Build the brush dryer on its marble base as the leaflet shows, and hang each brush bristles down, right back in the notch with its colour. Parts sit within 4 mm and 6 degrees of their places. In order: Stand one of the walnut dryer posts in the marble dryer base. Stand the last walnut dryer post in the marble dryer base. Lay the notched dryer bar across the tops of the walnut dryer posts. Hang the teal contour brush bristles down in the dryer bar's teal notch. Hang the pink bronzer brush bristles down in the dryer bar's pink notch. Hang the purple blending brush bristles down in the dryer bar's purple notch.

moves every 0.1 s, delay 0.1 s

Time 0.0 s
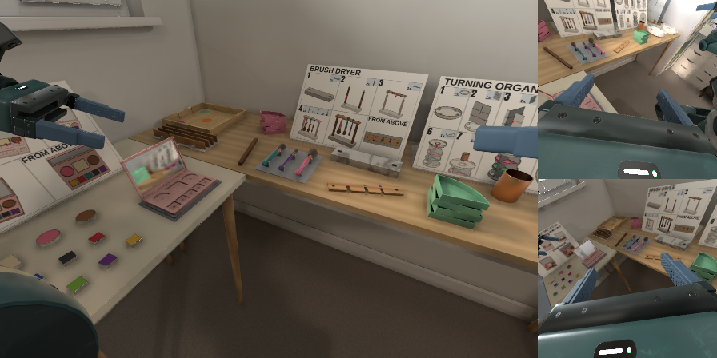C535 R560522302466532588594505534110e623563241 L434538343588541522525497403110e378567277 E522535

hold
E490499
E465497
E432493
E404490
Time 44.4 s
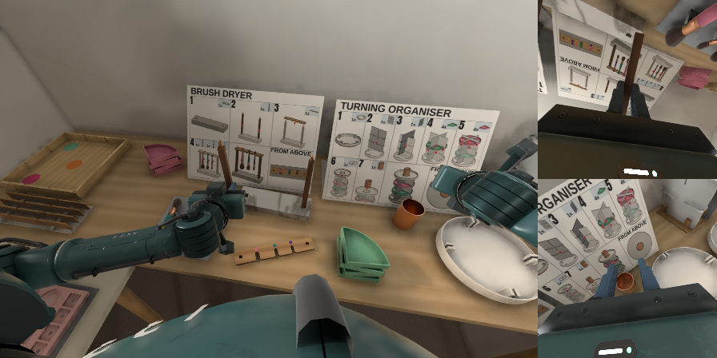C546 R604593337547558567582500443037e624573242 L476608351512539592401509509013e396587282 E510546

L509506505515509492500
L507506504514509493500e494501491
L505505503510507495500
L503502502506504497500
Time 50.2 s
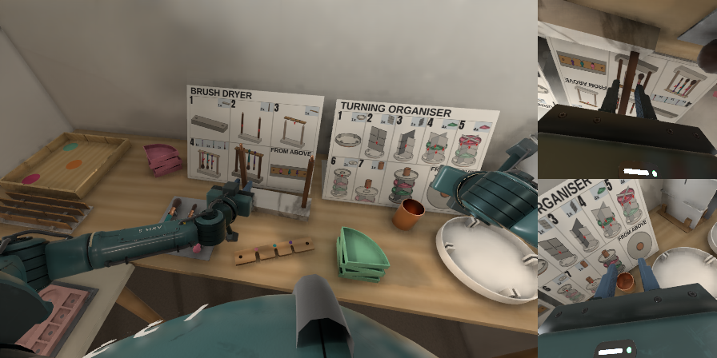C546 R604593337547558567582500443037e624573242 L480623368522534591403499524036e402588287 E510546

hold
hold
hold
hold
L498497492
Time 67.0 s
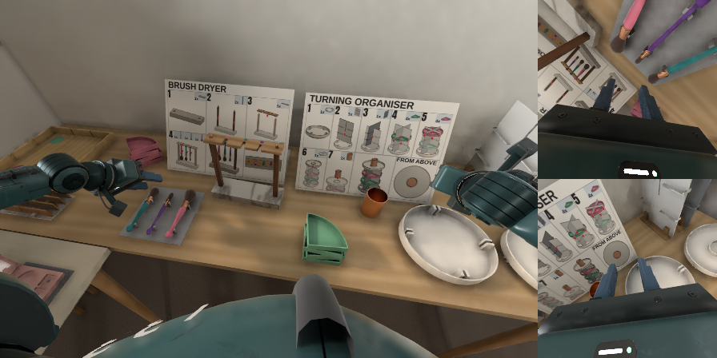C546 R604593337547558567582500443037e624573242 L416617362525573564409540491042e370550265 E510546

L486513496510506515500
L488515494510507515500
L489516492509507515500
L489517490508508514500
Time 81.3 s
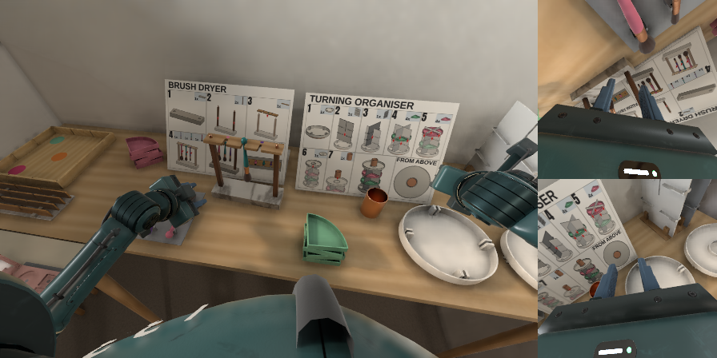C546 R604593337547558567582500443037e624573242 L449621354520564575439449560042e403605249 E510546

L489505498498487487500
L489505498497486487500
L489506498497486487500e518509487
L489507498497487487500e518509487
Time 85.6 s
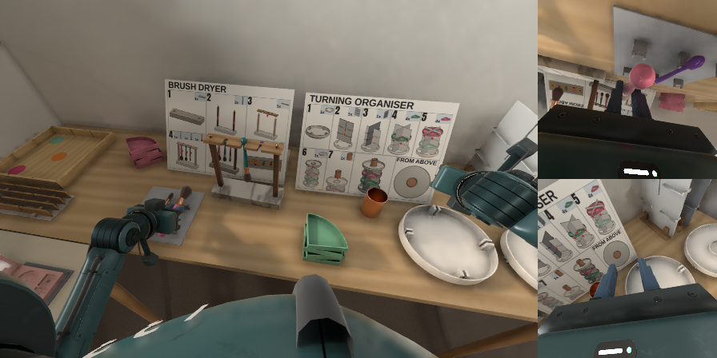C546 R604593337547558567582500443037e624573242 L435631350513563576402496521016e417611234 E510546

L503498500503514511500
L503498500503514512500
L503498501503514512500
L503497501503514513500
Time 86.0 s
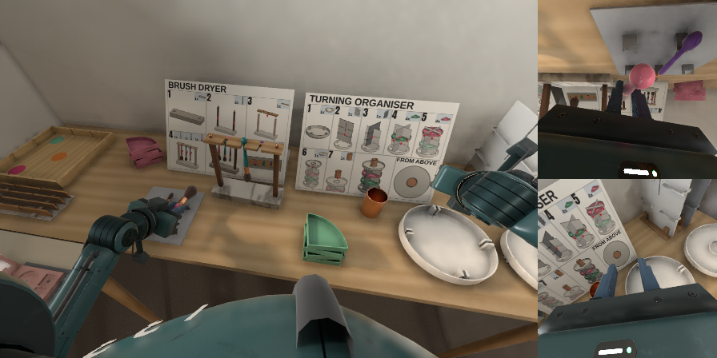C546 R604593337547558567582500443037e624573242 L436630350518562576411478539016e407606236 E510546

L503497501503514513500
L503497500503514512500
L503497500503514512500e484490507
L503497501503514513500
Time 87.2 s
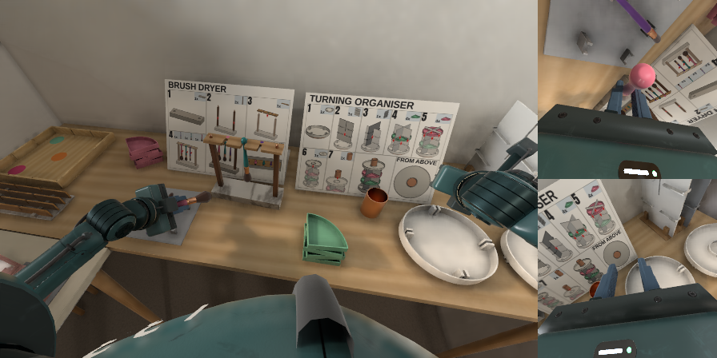C546 R604593337547558567582500443037e624573242 L441626351526566570478433571016e385590250 E510546

L506496502503514512500
L506496502503514513500
L506496502503514513500
L507496502503513513500
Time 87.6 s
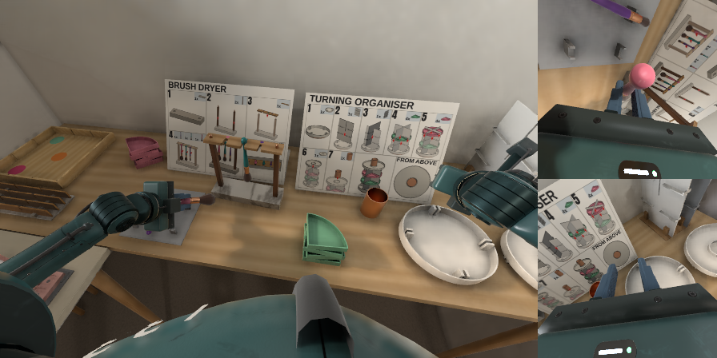C546 R604593337547558567582500443037e624573242 L443624352527568568507429570016e382584256 E510546

L507495502503513513500
L508494503503514513500
L508495503503514513500
L508495503503514512500
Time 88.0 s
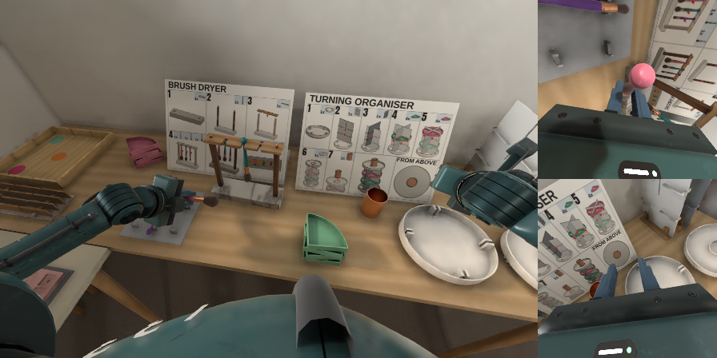C546 R604593337547558567582500443037e624573242 L446622354526571565535430562016e381581263 E510546

L509495503503514512500
L510494504503513513500
L510494505504513513500
L510494505504514513500
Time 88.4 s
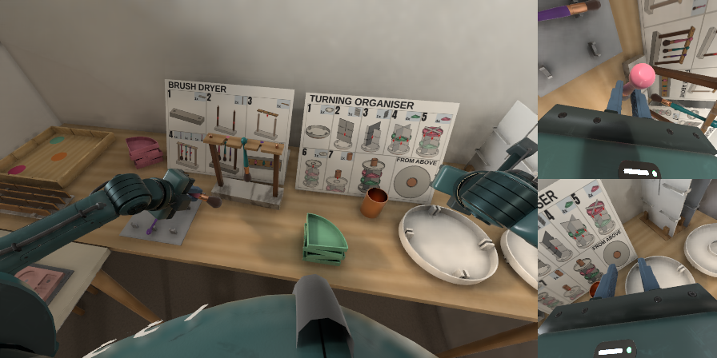C546 R604593337547558567582500443037e624573242 L450619355525573563560437549016e382579269 E510546

L511494505503514513500
L511494505503514512500
L511493506503514512500
L511493507503513513500
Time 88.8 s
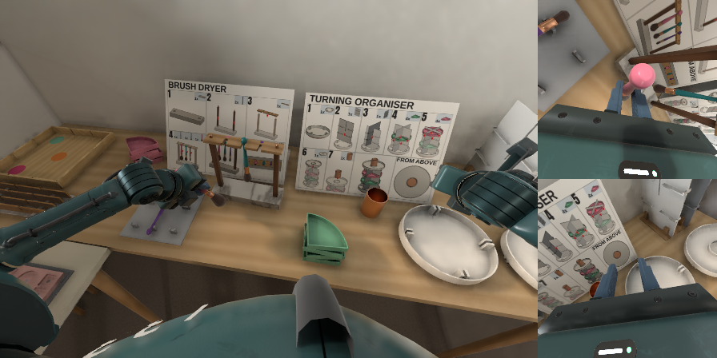C546 R604593337547558567582500443037e624573242 L455617357524575562580449531016e385579276 E510546

L512493507503513513500
L512493507504514513500
L512493508504514513500
L513493509503513513500
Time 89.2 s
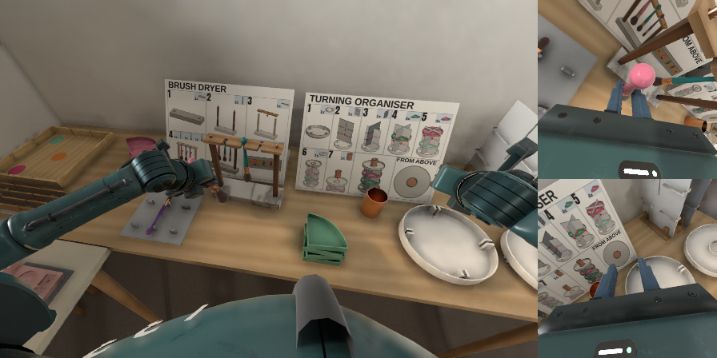C546 R604593337547558567582500443037e624573242 L460614361521576561593466510016e390579283 E510546

L512493510503513513500
L512493511504514513500
L512493512504513512500
L511494511503511511500
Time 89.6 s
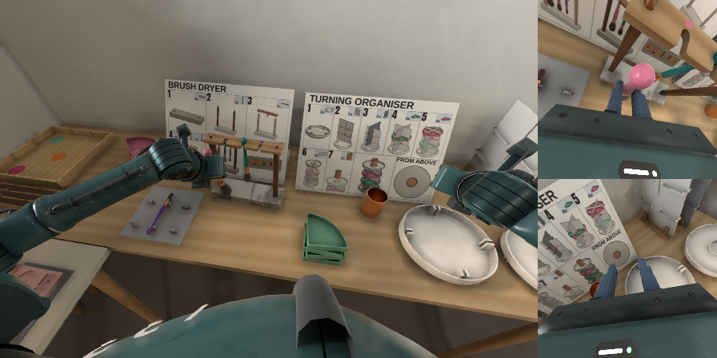C546 R604593337547558567582500443037e624573242 L466610365518577561598486489016e395578291 E510546

L509495510502509509500
L506496508502507507500
L504498505501505504500e506502504
L502499503501502502500
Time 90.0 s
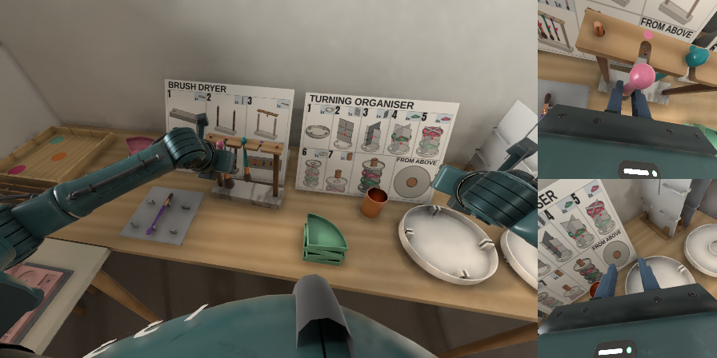C546 R604593337547558567582500443037e624573242 L469609369516578561597499476016e399577295 E510546

hold
L500500500500500500500
hold
hold
L500501503501499500500
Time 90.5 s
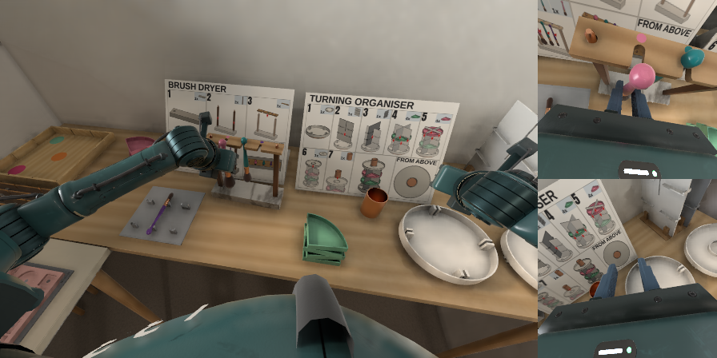C546 R604593337547558567582500443037e624573242 L470608370516578561597500475016e399578295 E510546

L499502507501499501500
L500502508501499501500
L501500507
L502500507
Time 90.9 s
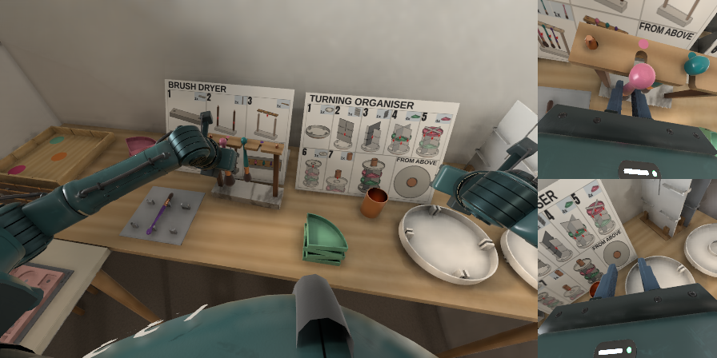C546 R604593337547558567582500443037e624573242 L470609373514577562597501477016e401578296 E510546

L502500507
L502500508
L502501509
L502502507
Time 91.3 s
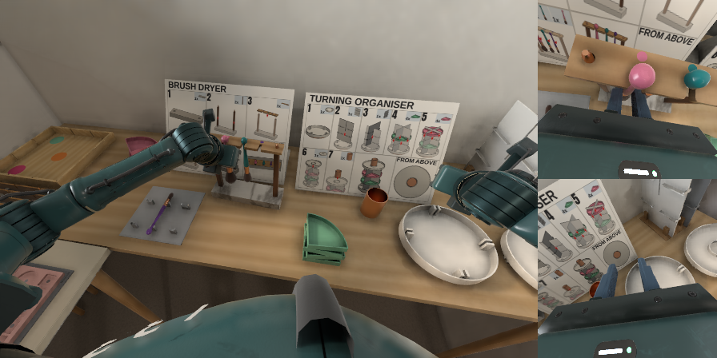C546 R604593337547558567582500443037e624573242 L470609376514577562597501477016e403578298 E510546

L501503503
L500502501
hold
hold
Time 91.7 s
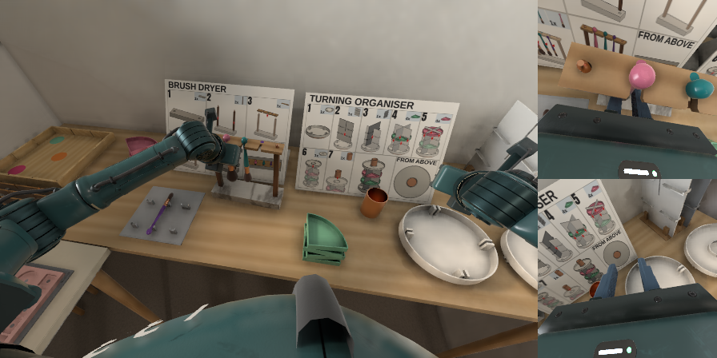C546 R604593337547558567582500443037e624573242 L471610378514577562597501477016e404578298 E510546

L500501500500500500514
L500501500500500500511
hold
hold
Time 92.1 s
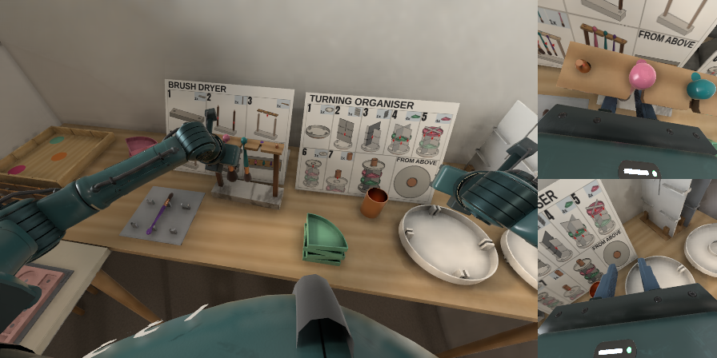C546 R604593337547558567582500443037e624573242 L471610377514577562597501477027e404578298 E510546

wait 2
L497496489
L494492477
L491492472499498498500
L490494474498495495515
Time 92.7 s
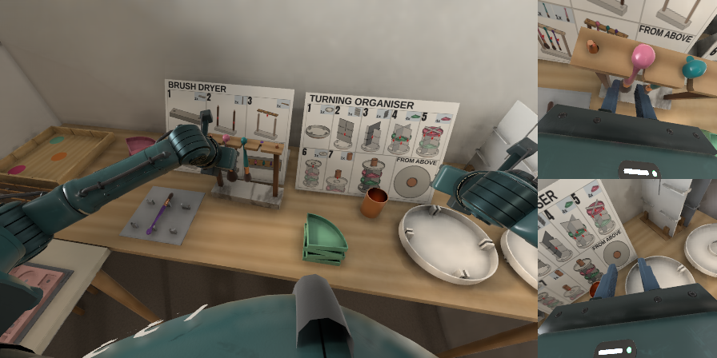C546 R604593337547558567582500443037e624573242 L468607369514577562597500478027e398577295 E510546

L489499482498491491500
L488503490497488488500
L488505493497487487500
L488504494497487487500
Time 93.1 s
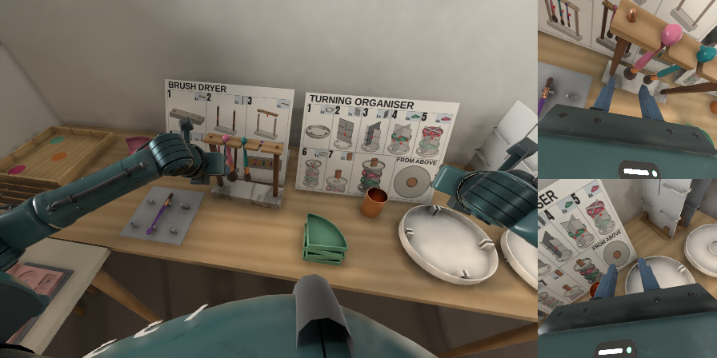C546 R604593337547558567582500443037e624573242 L463608363517576562598483494042e392577288 E510546

L488504495497486487500
L488505496497486487500
L489505496497486487500
L488505496497486487500
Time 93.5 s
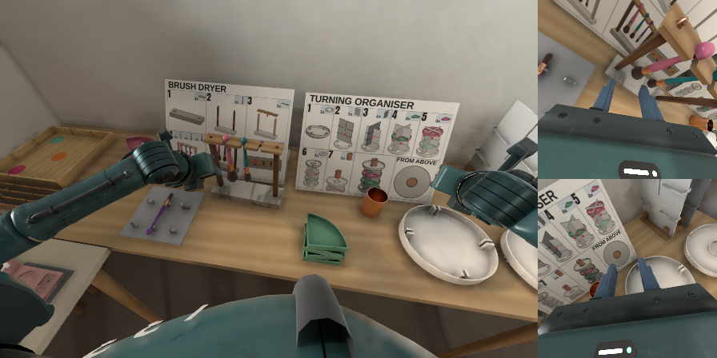C546 R604593337547558567582500443037e624573242 L458610361519575563592463516042e388578282 E510546

L488505496498487487500
L489505496498487487500
L489505496497486487500
L489505497497487487500
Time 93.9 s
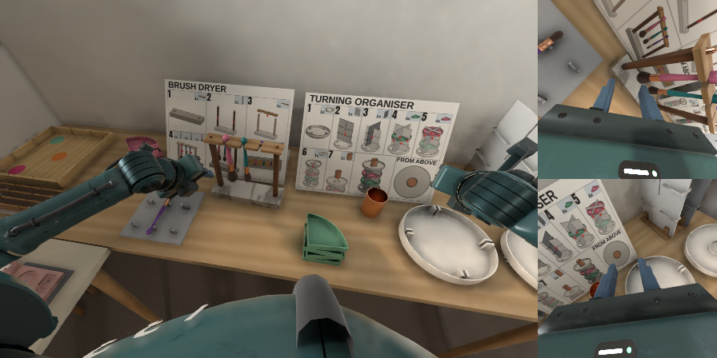C546 R604593337547558567582500443037e624573242 L453612360521574564577447535042e384578276 E510546

L489505497497487487500
L489504497497486487500e496504486
L490504497497486487500
L490505498497487487500
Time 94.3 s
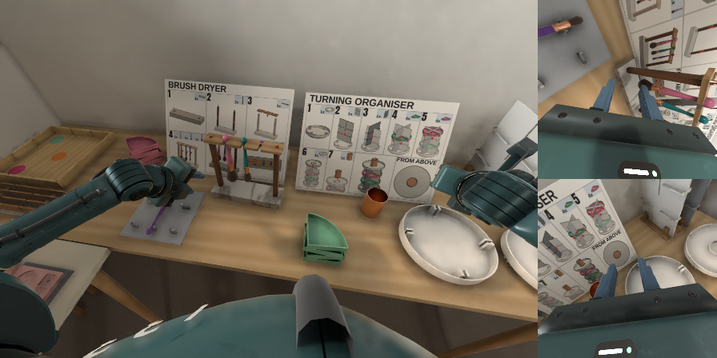C546 R604593337547558567582500443037e624573242 L448614358523572566556435552042e382579269 E510546

L489505498498487487500
L489505498497486487500
L490504498497486487500
L490504498497486487500
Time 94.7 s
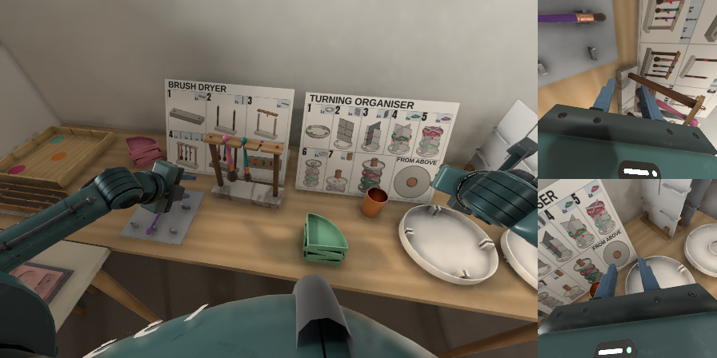C546 R604593337547558567582500443037e624573242 L444616357524570568529428563042e381580264 E510546

L490505498497487487500
L490505498498487487500
L490505498498486487500
L491504498497486487500
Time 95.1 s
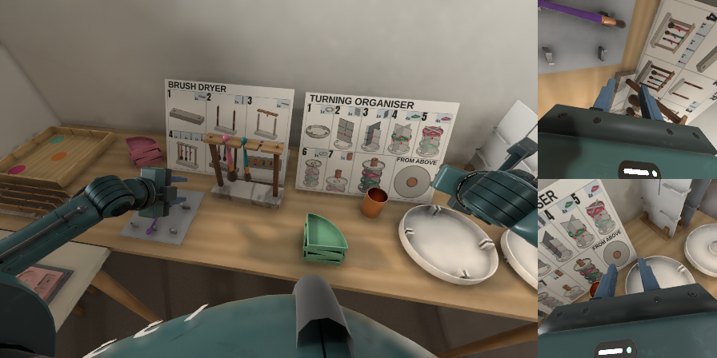C546 R604593337547558567582500443037e624573242 L439618356524567570500428569042e381582258 E510546

L491504499497487487500e506511486
L490505499497487487500
L490505499497486487500
L491504499498486487500
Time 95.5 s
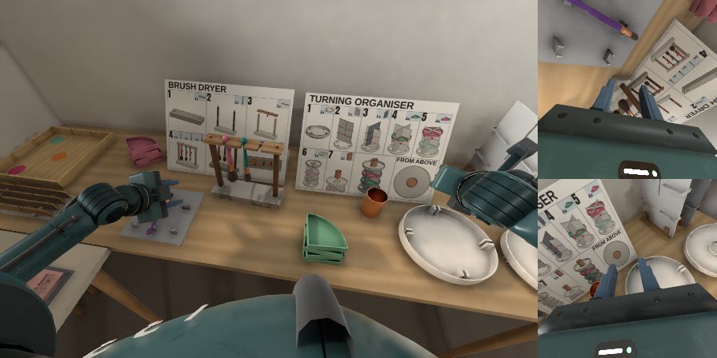C546 R604593337547558567582500443037e624573242 L435620356523566572472434570042e384587252 E510546

L491504498498486487500
L491505498497487487500
L491505499497487487500
L492505499498486487500
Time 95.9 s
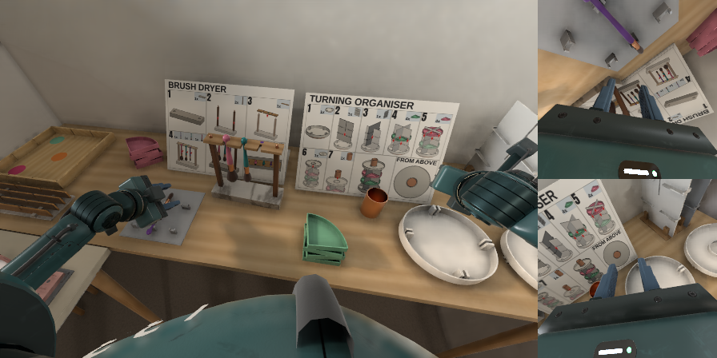C546 R604593337547558567582500443037e624573242 L431622355521564574445445563042e388592246 E510546

L492505499498486487500
L491505499497487487500
L491505499497487487500
L492506499497486487500
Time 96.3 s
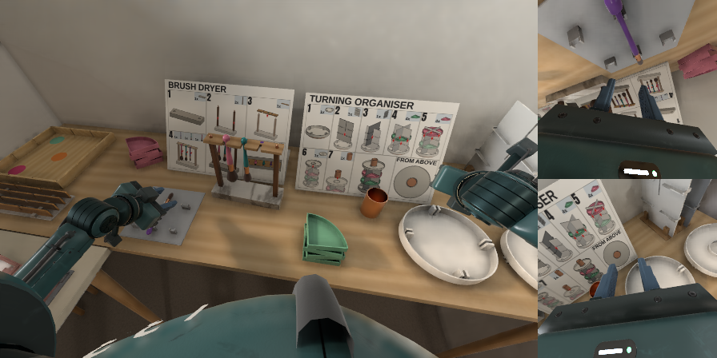C546 R604593337547558567582500443037e624573242 L427625355519563575423461551042e393598242 E510546

L493506498497486487500
L493506498497487487500
L492506499498487487500
L493507499498487487500
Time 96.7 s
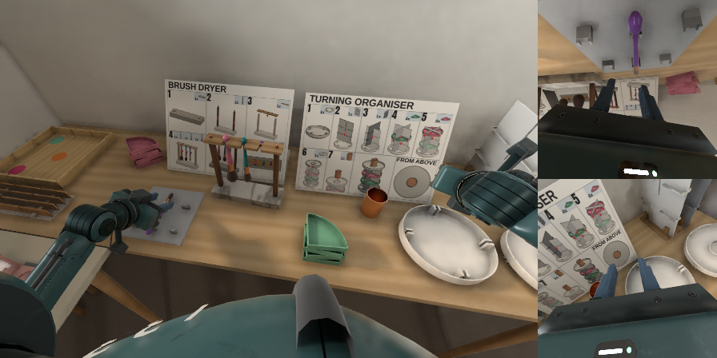C546 R604593337547558567582500443037e624573242 L424627354516562576408481535042e400603238 E510546

L493507499497487488500
L494506499497488489500
L496505499498491491500
L497503500499495495500e511506498
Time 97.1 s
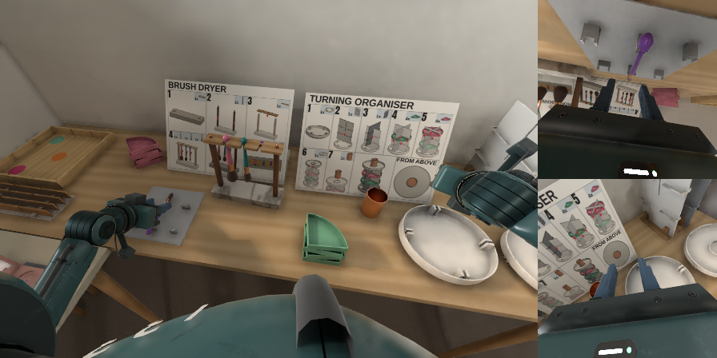C546 R604593337547558567582500443037e624573242 L421630353513563577402498519042e407606236 E510546

L499501500500498498500
hold
hold
L498507502
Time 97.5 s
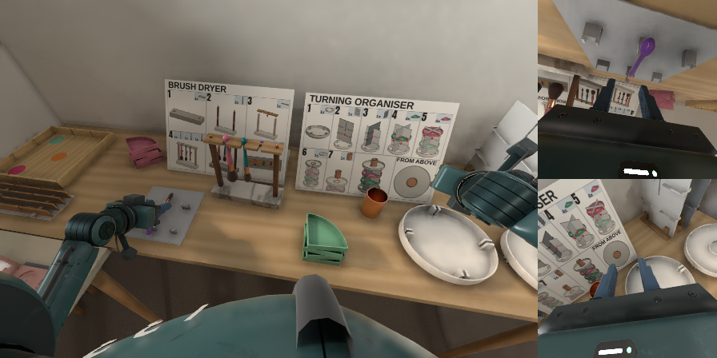C546 R604593337547558567582500443037e624573242 L421631353513563577401500517042e409607236 E510546

L497513504500499500500
L498514505
L500513506
L501512506
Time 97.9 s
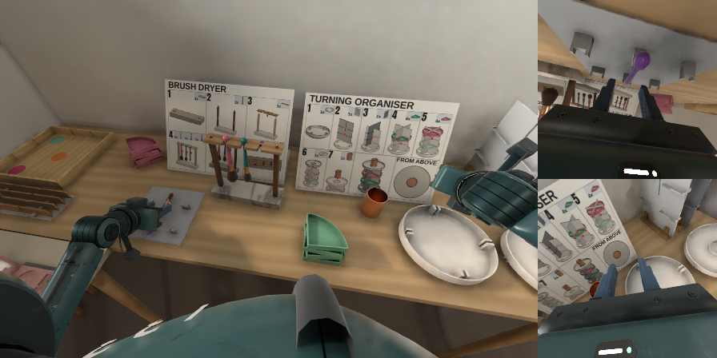C546 R604593337547558567582500443037e624573242 L420636355512563577401500516042e410608238 E510546

L502511505
L501507503
hold
L500500500
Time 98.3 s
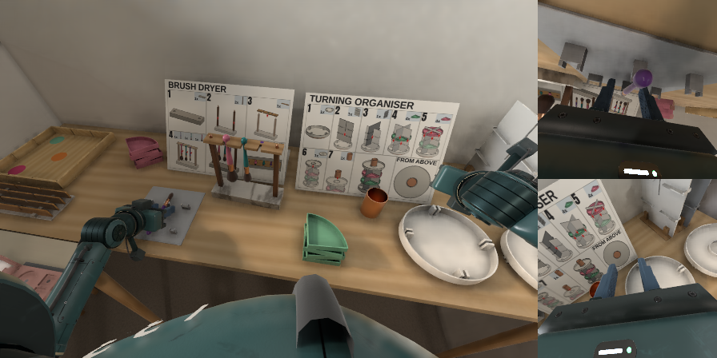C546 R604593337547558567582500443037e624573242 L421640357512563577401500516042e411608239 E510546

L500500500500500500460
L500500500500500500460
L500500500500500500461
hold
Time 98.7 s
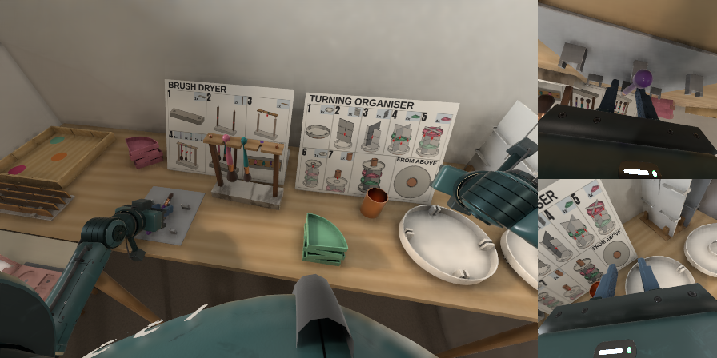C546 R604593337547558567582500443037e624573242 L421640357512563577401500516021e410608239 E510546

hold
hold
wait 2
L500499499
L499492496
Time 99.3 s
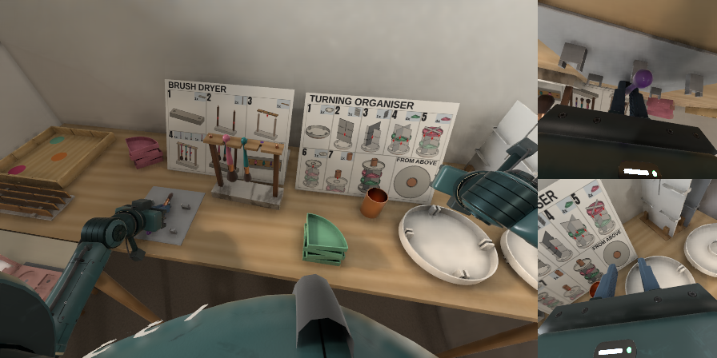C546 R604593337547558567582500443037e624573242 L421640357512563577401500516009e410608239 E510546

L499485493
L499482491
L498483492
L499489496
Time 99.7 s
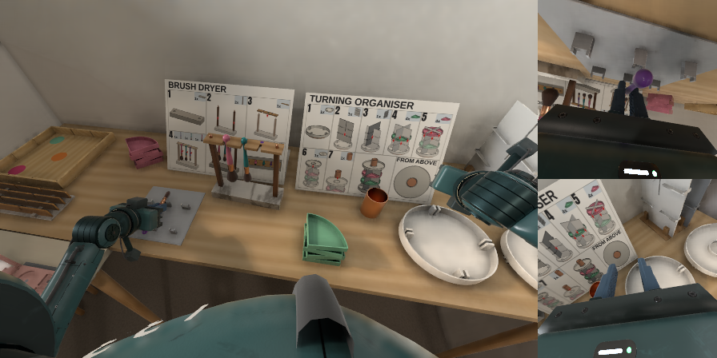C546 R604593337547558567582500443037e624573242 L420633354512563577401500516009e408607236 E510546

hold
hold
hold
hold
L502499500501504504500
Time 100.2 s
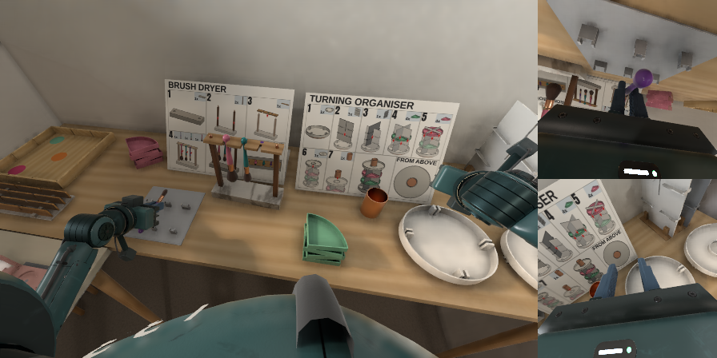C546 R604593337547558567582500443037e624573242 L420631353513563577401500516009e408607236 E510546

L505499500501509508500
L507498500502512510500
L508498501503513512500
L508497501503513513500
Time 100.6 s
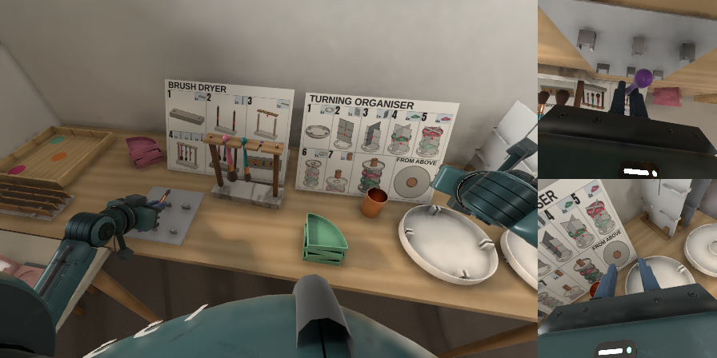C546 R604593337547558567582500443037e624573242 L422631353515563577405487529009e402604237 E510546

L508497500502514513500
L509498500502514513500
L509498500503514513500
L508497500503514512500
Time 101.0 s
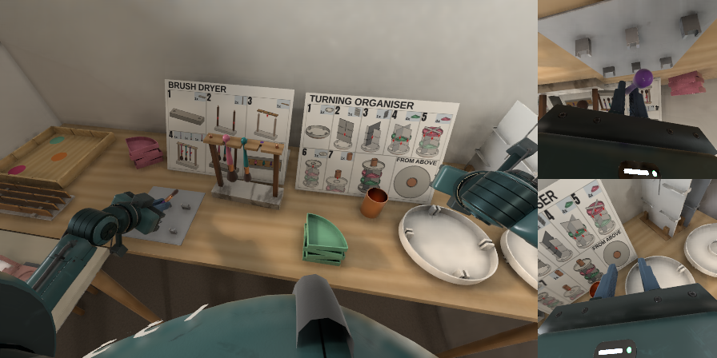C546 R604593337547558567582500443037e624573242 L426630353518563575418467547009e395599239 E510546

L508497500503514512500
L509497500503514513500
L509498500503513513500
L509498500503513513500
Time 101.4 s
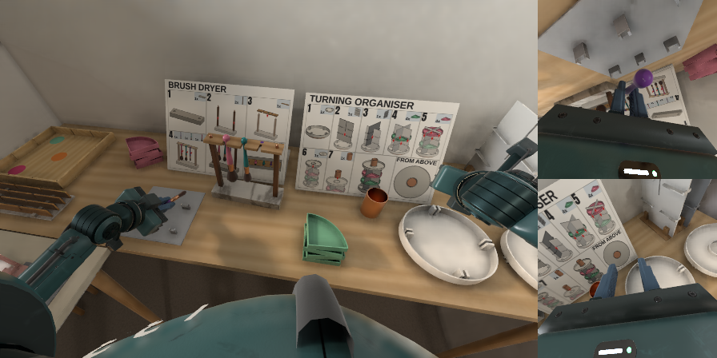C546 R604593337547558567582500443037e624573242 L430628354522564574438450561009e389594243 E510546

L509497499503514513500
L509497499503514513500
L510497500503513513500
L511497500503513513500
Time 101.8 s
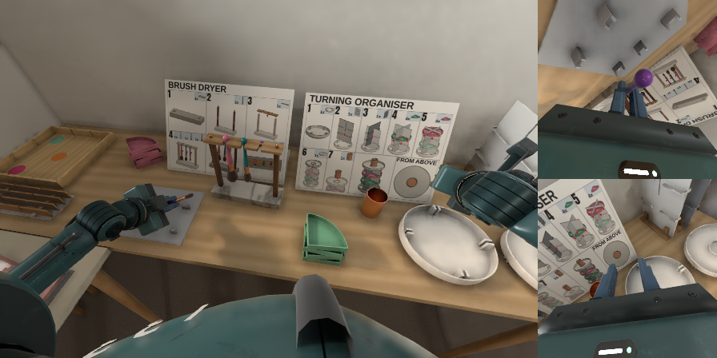C546 R604593337547558567582500443037e624573242 L434627353523565572463437568009e385589248 E510546

L511497499503514513500
L511497500503514513500
L512497500503513512500e497495511
L513496499503513513500e498496511
